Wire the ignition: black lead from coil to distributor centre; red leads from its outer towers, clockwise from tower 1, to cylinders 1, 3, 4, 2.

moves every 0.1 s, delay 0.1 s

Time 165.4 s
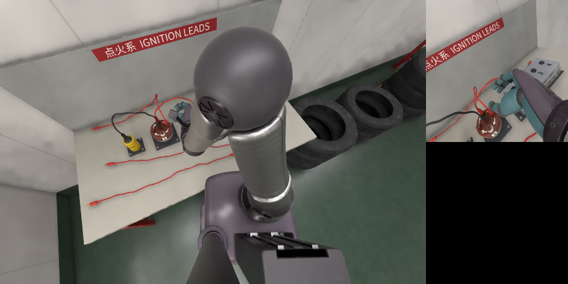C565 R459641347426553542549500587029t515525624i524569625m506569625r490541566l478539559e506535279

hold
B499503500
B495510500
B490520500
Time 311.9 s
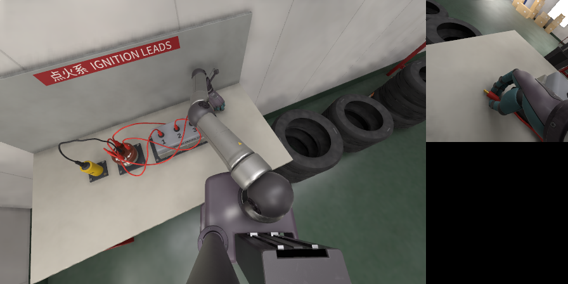C565 R508708405509599513573502432016t516528625i524560626m506558624r490541562l479540556e488627333

Rt500501500
Rt500501500m500504502
hold
Rm500505502
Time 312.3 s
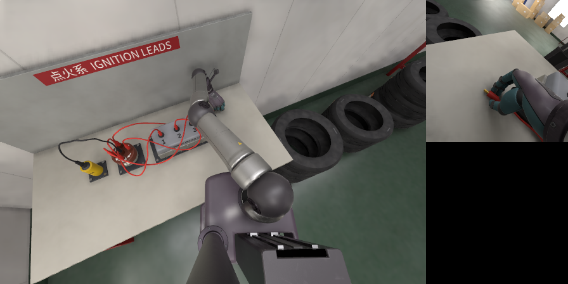C565 R508708405509599513573502432016t516529625i524560626m506559624r490541562l479540556e488627333

Rt499507500i500493500m500498502r500499504l500499504
Rm500497501
R502500499t499502500i499497499m500496501
Rt500506498i499495498m500500499
Rt501513496i498492497m500498498l500500499
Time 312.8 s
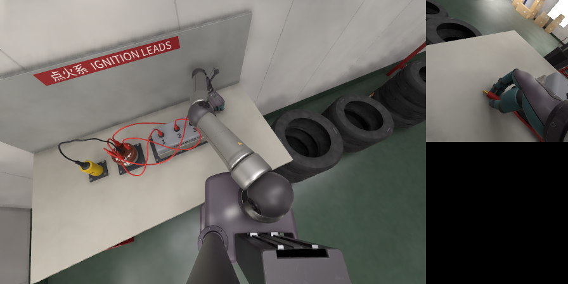C565 R508708405509599513573502432013t515529626i524558627m506556625r490540566l478539560e488627333

Rt502520494i498489497m500496498r500500497l501500497
R501500499t502523493i497487496m500493497
Rt502522493r500500497l501501497
Rm499492497r500500497l501500498
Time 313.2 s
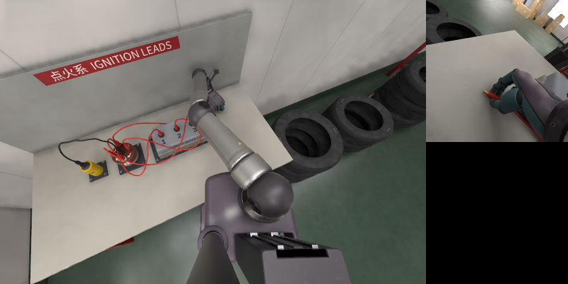C565 R508708405509599513573502432010t515531625i525557627m507557625r490540563l479539557e488627333

R501498499l500500498
R501493499r500500497l500500498
R501483499
R501472499t503521493r500501497l500501498
